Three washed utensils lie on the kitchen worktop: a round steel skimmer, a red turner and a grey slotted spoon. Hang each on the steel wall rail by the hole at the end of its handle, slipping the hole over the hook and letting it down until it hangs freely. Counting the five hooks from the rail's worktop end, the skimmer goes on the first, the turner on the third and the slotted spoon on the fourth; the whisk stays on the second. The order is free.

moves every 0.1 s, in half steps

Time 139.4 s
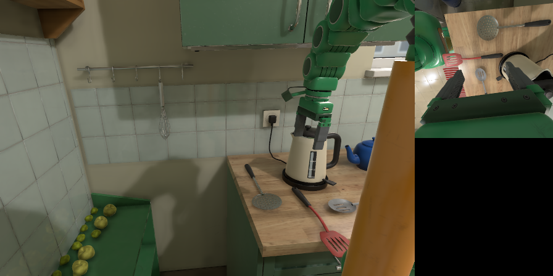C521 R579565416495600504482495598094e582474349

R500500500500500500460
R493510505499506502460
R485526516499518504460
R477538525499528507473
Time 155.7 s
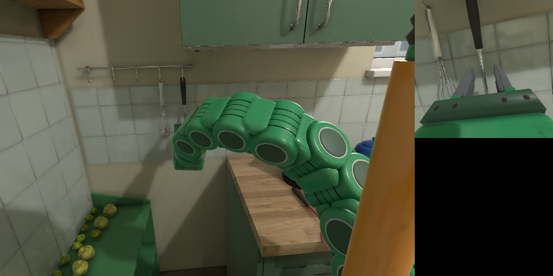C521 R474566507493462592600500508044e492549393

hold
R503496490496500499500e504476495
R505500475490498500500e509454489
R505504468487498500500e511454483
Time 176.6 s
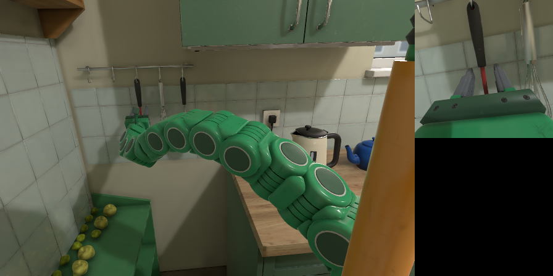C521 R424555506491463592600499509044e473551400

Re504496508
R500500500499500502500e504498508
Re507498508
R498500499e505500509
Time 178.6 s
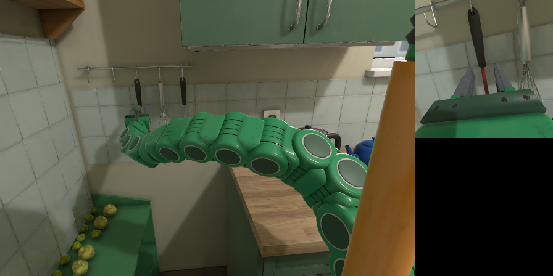C521 R424555501487470594599501514044e480553393

R521504465486490499500e573414531
R522506461486490499500e533352529
R528504456487490497500e497322495
R547506445481488498500e571312550
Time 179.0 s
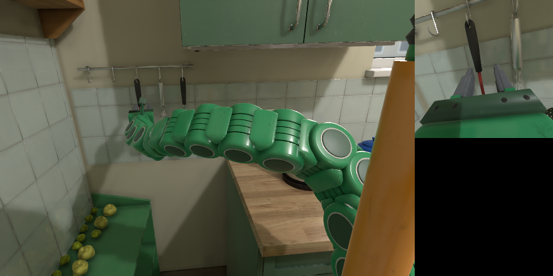C521 R430547498482475595598501519044e485545385

R557538420468480492500e664338584
R561608387452468487500e708354571
R557682353434454483500
R547748322417438479500
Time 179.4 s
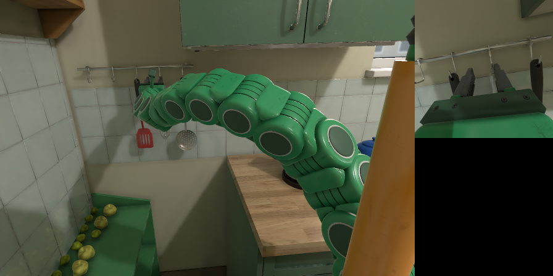C521 R443523502491469595599500510044e489524387

R495500503501500498500
R500498503
hold
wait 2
R505504484497502500500
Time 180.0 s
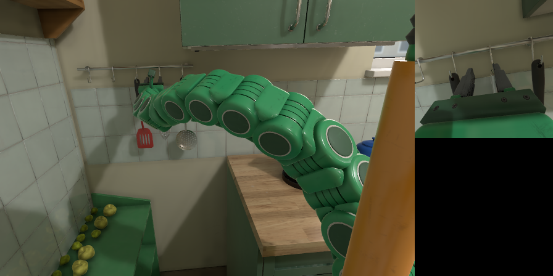C521 R443523503491469595600500509044e489524388

R513508464494504501500
R535516451493508499500
R561522444488512498500
R582524440486516499500
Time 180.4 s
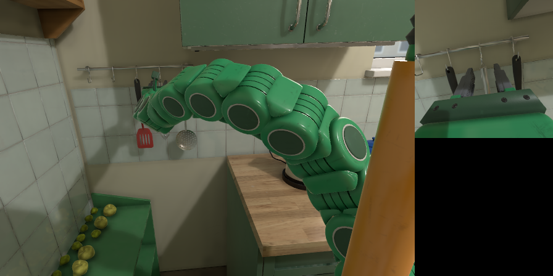C521 R452527492496475597600500504044e490519377

R595532443482518500500
R601532445480520502500
R603534450480522502500
R603534450480522502500
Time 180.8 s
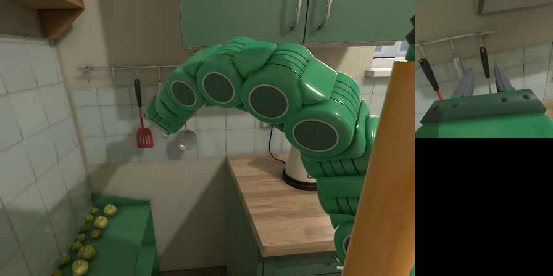C521 R471533482507486599600500492044e497511364

R602534451479522504500
R599538454479522504500e543466473
R598534456481522505500
R602538457481522505500
